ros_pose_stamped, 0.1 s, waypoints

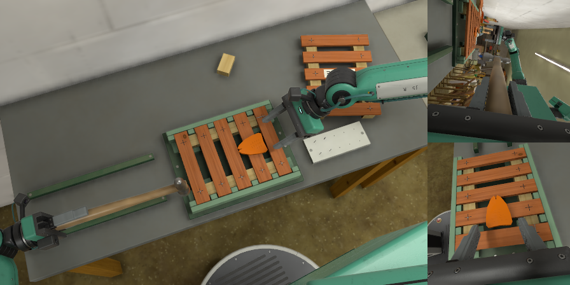R 466 -175 98, 10 67 -74, 99 -13 1, 65. L 472 314 143, -13 -99 8, 2 8 100, 32. Base. Camera 198 132 1060, 30 -16 -94, -45 -89 0
right_pose: {position: {x: 0.4664, y: -0.1754, z: 0.0981}, orientation: {x: -0.699, y: -0.617, z: -0.275, w: 0.235}}
right_gripper: {position: 0.0647}
left_pose: {position: {x: 0.4721, y: 0.3135, z: 0.1428}, orientation: {x: 0.675, y: -0.043, z: -0.050, w: 0.735}}
left_gripper: {position: 0.0319}
base: {forward: 0.0000, left: 0.0000, turn_left: 0.000}

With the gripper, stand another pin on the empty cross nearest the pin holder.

right_pose: {position: {x: 0.4664, y: -0.1754, z: 0.1081}, orientation: {x: -0.698, y: -0.620, z: -0.275, w: 0.231}}
left_pose: {position: {x: 0.4710, y: 0.3132, z: 0.1449}, orientation: {x: 0.664, y: -0.040, z: -0.050, w: 0.745}}
left_gripper: {position: 0.0003}
base: {forward: 0.0000, left: 0.0001, turn_left: 0.000}
